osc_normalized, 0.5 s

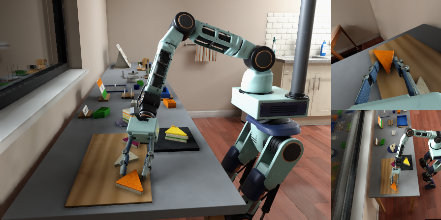R 590 397 868, 25 80 -55, 95 -30 0, 52. Base. Camera 617 1177 1270, -15 -95 -27, -99 15 0

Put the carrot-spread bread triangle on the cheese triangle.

[0.000, -0.005, 0.012, -0.007, -0.011, 0.002, 0.64, 0.000, 0.000, 0.000]
